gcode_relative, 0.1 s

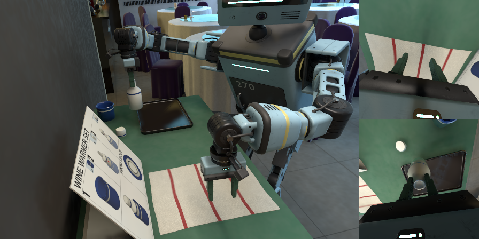R 462 -424 219, -1 1 -100, -54 -84 0, 29. L 647 225 82, 0 0 -100, 81 -59 0, 56. Base. Camera 1119 570 621, -61 -65 -46, -71 71 -6

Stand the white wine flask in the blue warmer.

T1 G91 G1 X7.1 Y-22.3 Z4.8 A-0.1 B0.0 C-1.1 S23.2
T2 G91 G1 X2.5 Y-0.9 Z-6.6 A-0.2 B-0.1 C1.1 S55.7
